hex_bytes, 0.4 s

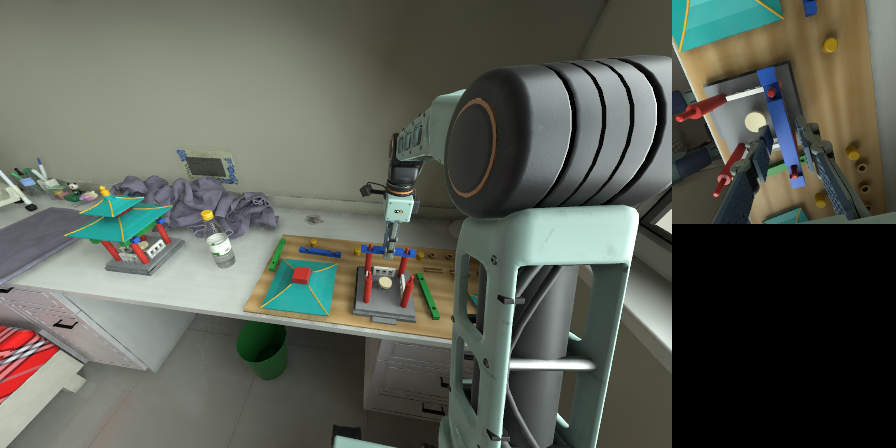R 151 437 479, 0 100 -1, 14 1 99, 33. Base. Camera 589, 0 59 80, 100 0 0

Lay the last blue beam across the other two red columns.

89D843584800800800C13800800800
